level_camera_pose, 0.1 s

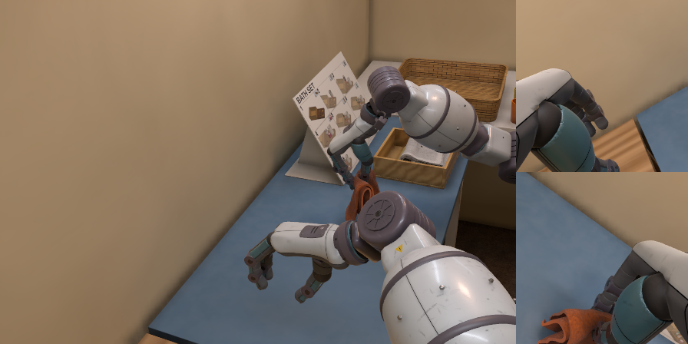R 181 737 1182, 18 98 -8, -90 20 39, 4, tips 16 37 153, 30 61 154, 6 63 155. L -8 639 715, -32 94 13, 86 34 -38, 46, tips 21 -25 153, 30 -91 155, 6 -91 154. Camera 1693, -4 50 86, 100 8 0
R545684546518598492410520539004t500500500i500500500m500500500 L498660429468594513586534462046t500500500i500500500m500500500

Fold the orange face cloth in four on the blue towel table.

R541688547526596488412528539000t507527491i499485493m501491495 L498660429469594513586534462046
